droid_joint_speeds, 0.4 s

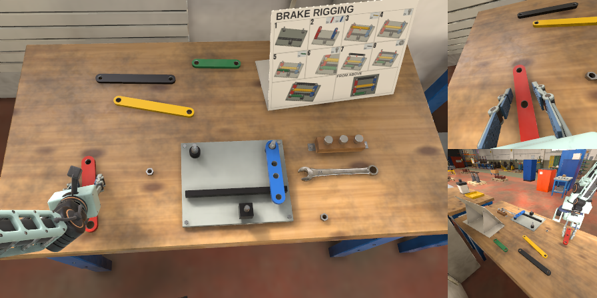R joints -27 32 -27 141 -18 -29 -153, 503 12 876, 61 0 -79, 0 -100 0, 52. Torso joints 362. Base. Camera 132 -231 1812, 38 -14 -91, -23 -97 5

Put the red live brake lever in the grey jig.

[0.00, -0.18, 0.09, -0.03, -0.05, 0.51, 0.16, 0.62, 0.000, 0.000, 0.000, 0.000]
